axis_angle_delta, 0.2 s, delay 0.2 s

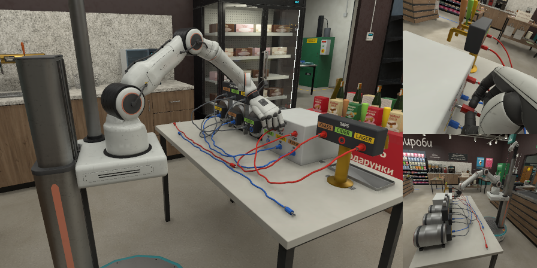R 782 175 941, 33 5 -94, 14 -99 0, 0, tips 24 56 154, 25 86 156, 9 64 89, -15 61 79, -31 60 72. Base. Camera 44 -959 1362, 28 91 -32, 95 -30 -1

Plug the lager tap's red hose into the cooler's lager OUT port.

position: 0.7 0.0 -0.1; rotation: -0.37 0.63 -0.69 0.1; gripper: 0.1; thumb: 0.6 2.7 -1.7; index: 0.5 -2.5 -1.5; middle: 0.0 0.0 -0.1; ring: 0.0 0.0 0.0; little: 0.1 0.0 0.0
base: 0.0 0.0 0.0
